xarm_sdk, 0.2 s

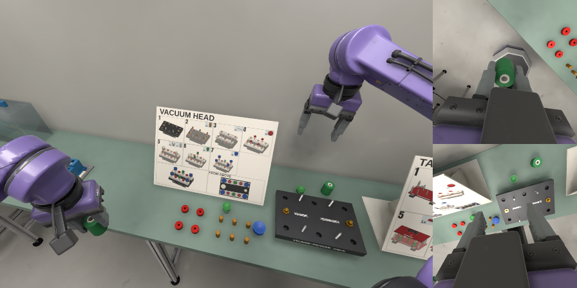R 437 -400 313, 9 -5 -100, -58 -81 -1, 73. L 403 173 223, 10 0 -99, 3 -100 0, 33. Base. Head -17 43. Camera 130 -25 648, 70 -22 -68, -30 -96 0
right.set_servo_cartesian([437.5, -399.5, 313.4, -179.5, -5.7, -35.8])
right.set_gripper_position(660)
left.set_servo_cartesian([402.7, 172.6, 223.1, -179.9, -5.9, 2.0])
left.set_gripper_position(294)
base.move(0.0, 0.0, 0.0)
head.move(-17.2, 43.1)

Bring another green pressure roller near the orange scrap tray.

right.set_servo_cartesian([425.0, -457.4, 280.4, -180.0, -5.9, -33.0])
right.set_gripper_position(606)
left.set_servo_cartesian([402.4, 173.1, 223.2, -179.9, -6.0, 2.0])
left.set_gripper_position(0)
